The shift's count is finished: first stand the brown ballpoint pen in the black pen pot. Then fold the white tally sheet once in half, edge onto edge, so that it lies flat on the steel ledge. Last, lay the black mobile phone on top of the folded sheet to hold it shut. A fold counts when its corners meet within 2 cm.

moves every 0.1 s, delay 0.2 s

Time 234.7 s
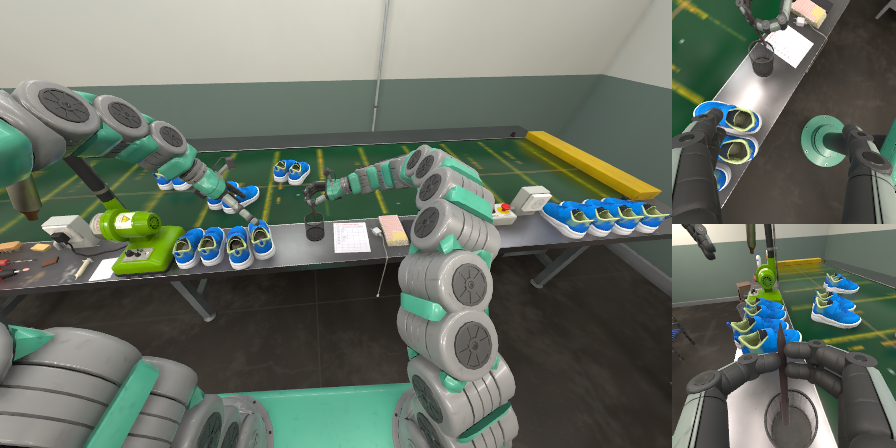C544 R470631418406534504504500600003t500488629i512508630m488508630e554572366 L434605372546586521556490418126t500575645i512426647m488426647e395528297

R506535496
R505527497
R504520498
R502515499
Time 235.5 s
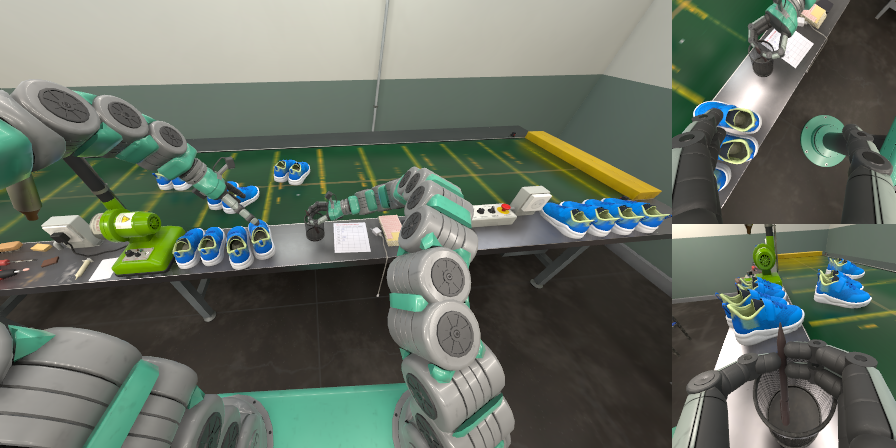C544 R471653416406534504504500600003t500488629i512508630m488508630e554587370 L434605372546586521556490418126t500575645i512426647m488426647e395528297

Rt500503499i500498499m500497499 L506503501t500494500i500506500m500506500
R501499500t500501500i500499500m500499500 L514508503501501499500t500489500i500511500m500511500
R506495500t500499500i500501500m500501500 L524514505502503498500t500488500i500512500m500512500
R511491500t500498500i500502500m500502500 L531517507503504498500t500490500i500511500m500511500
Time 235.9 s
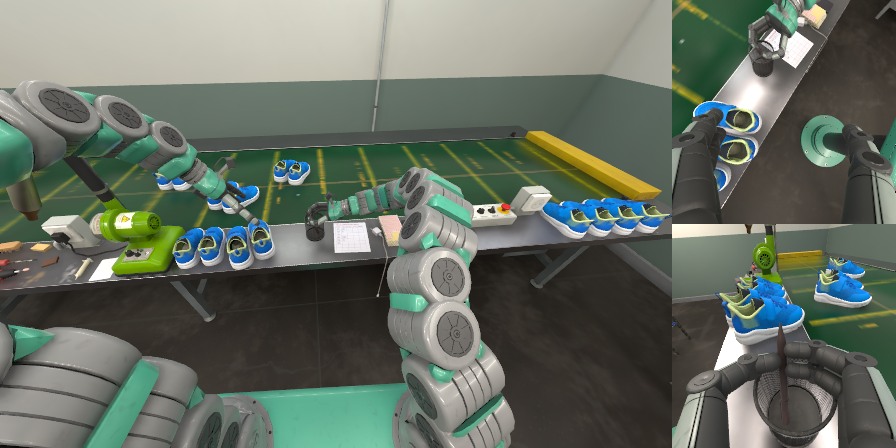C544 R471653416406534504504500600003t500488629i512508630m488508630e554587370 L435605372546586521556490418126t500574646i512427647m488427647e395529297

R518485499500500499500t500498499i500503499m500503499 L536520507503504498500t500493500i500511500m500511500
R523482499500500498500t500497499m500503499 L537520507503504497500t500494500i500511500m500511500
R528483499500500493500t500493500i500508500m500508500 L537521507503504497500t500495500i500511500m500511500e507516515
R528487499500499487500t500494501i500508501m500508501 L536520508504503497500t500494500i500504500m500504500
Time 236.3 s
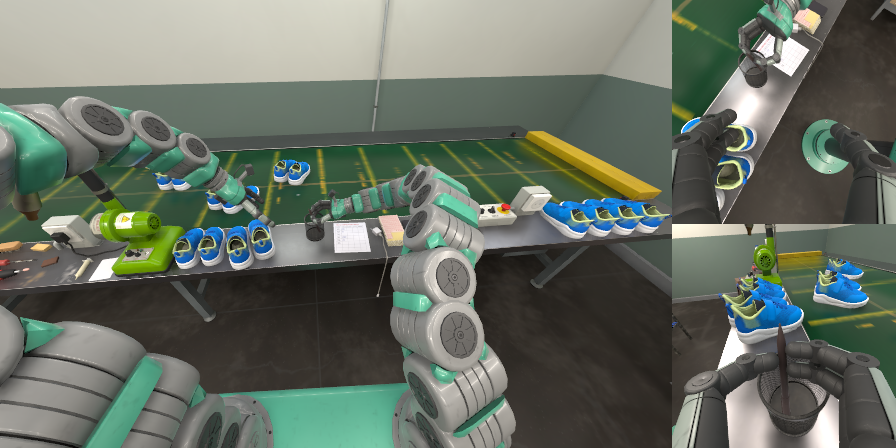C544 R475650416406535504504500600007t500486629i512510630m488510630e558584369 L447612375549585522552492415101t500560646i512442647m488442647e399532302

R528492499500498483500 L537521507504504497500t500493500i500504500m500504500
R527495499500498482500 L537521507504504497500t500492500i500504500m500504500
R526499499500499481500 L537522507503504497500t500499500
R525503499500499481500 L536521509503503497500t500489499i500513499m500513499
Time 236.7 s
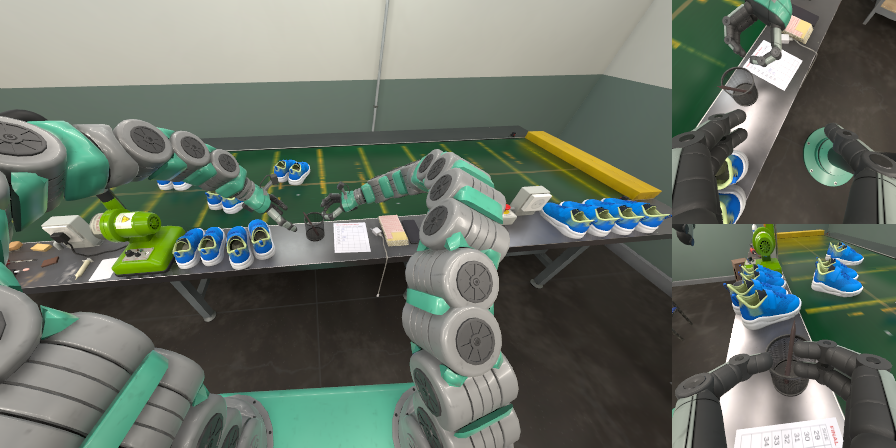C544 R487645416413549503504499600020t500480629i512518630m488518630e563572366 L462620378553582523547494412085t500553646i512451647m488451647e403538309

R524509500500499481500 L536522509503504498500t500499500i500501500m500501500
R523514500500499480500 L535522510504504498500i500501500m500501500
R522519500500499480500 L532523510503503498500t500502500i500495500m500495500
R521521499500499481500 L529524512503502497500
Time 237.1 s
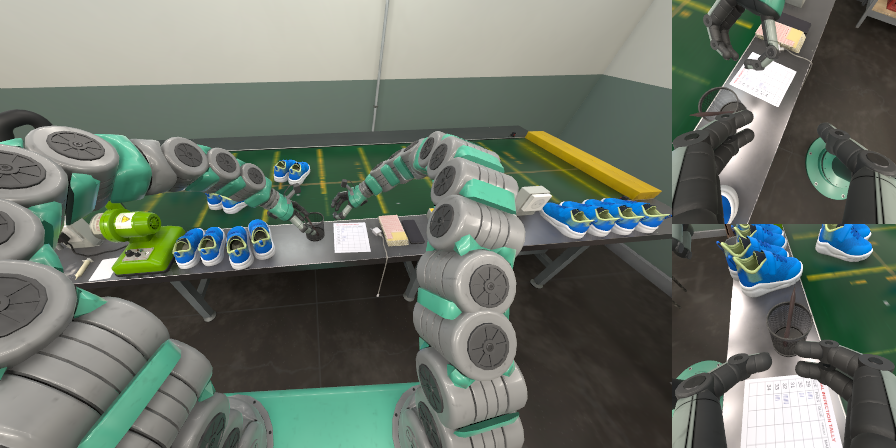C544 R498646415428570502502499600022t500479630i512519630m488519631e559560364 L477629382557579522541496409068t500545646i512460646m488460646e409544318

R520522499500499481500 L525524513502502498500
R519522499500499480500 L522524514502502498500
R520523500500499480500 L519524515502502499500
R520523500500499481500 L516524516502502499500
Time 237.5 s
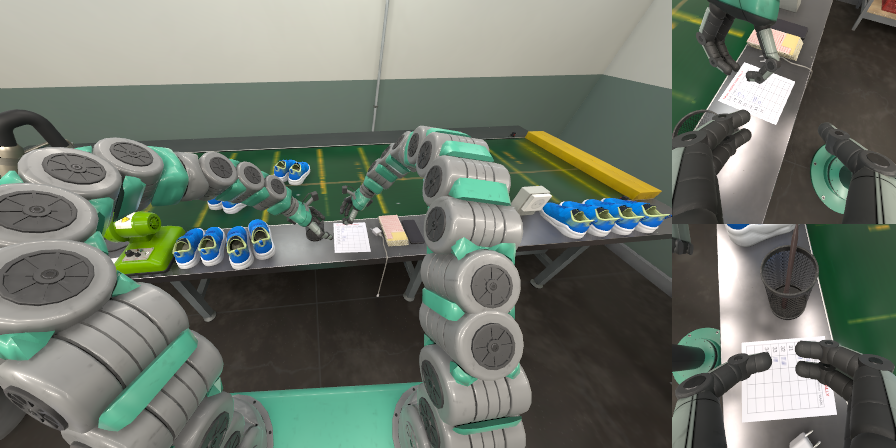C544 R507655415449586501500498600022t500479630i512519630m488519631e551557364 L489639386561576522537498407075t500547646i512455646m488455646e415552328

R520523500500499481500 L513520514502501499500
R520522500500499481500 L509515511
R518520500501499482500 L506509505
R516518500501499484500
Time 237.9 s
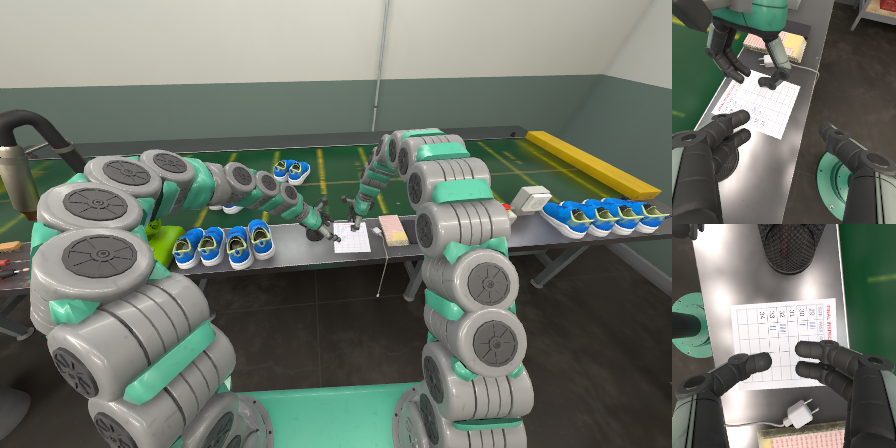C544 R516664415474597500498499600022t500479630i512519630m488519631e540558365 L496648393563575522534499406075t500547646i512455646m488455646e420561336

R511513500500499488500
R508509500500500492500
R504504500500500496500
hold
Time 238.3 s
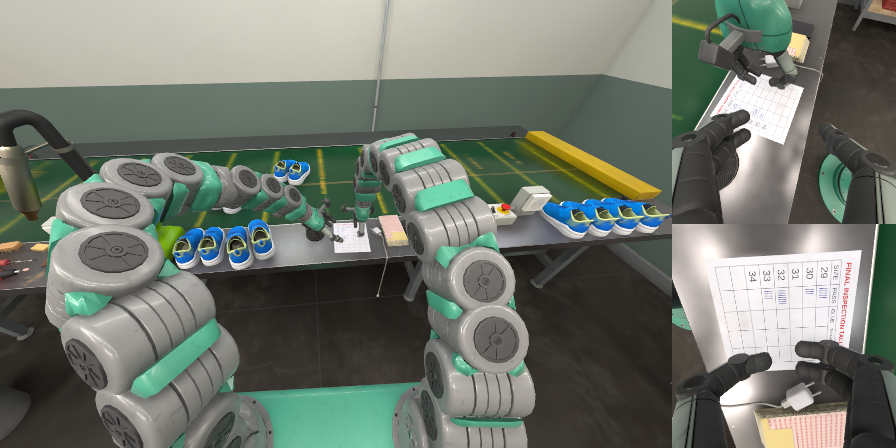C544 R523672415496600500497500600022t500479630i512519630m488519631e531562366 L498650394563575523534500406075t500547646i512455646m488455646e421563338

hold
hold
Rt500497503i500504503m500504503
Rt500478510i500522511m500522511
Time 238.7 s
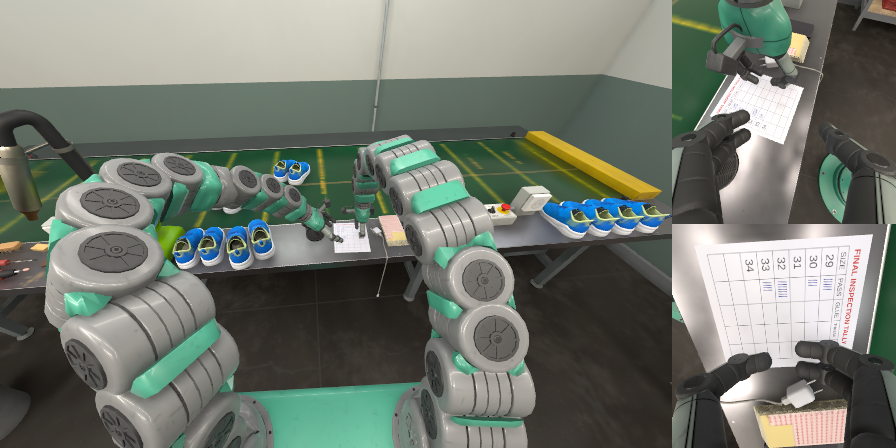C544 R524673415500600500497500600022t500479630i512519630m488519631e529563366 L498650394563575523534500406075t500547646i512455646m488455646e421562338

Rt500448510i500554512m500554512
Rt500429496i500572498m500572498
Rt500439485i500562486m500562486
Ri500536484m500536484
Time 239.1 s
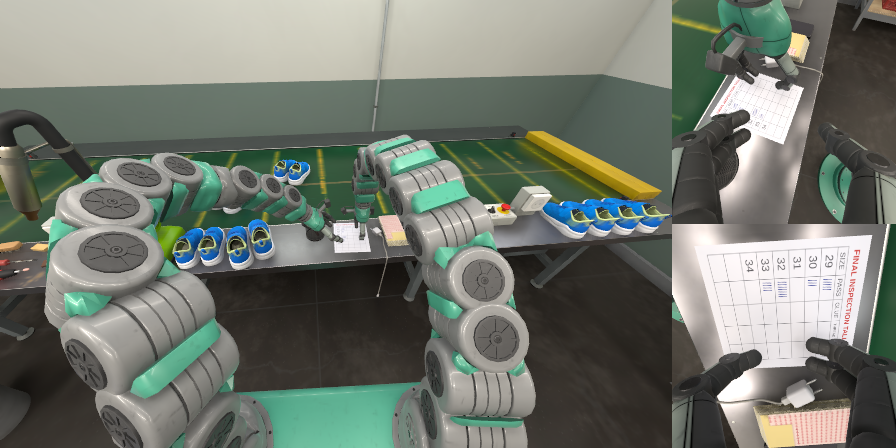C544 R524673415500600500497500600064t500459640i512540642m488540642e529563366 L498650394563575523534500406075t500547646i512455646m488455646e421563338

hold
Rt500496497
hold
Rt500505505i500493504m500493504
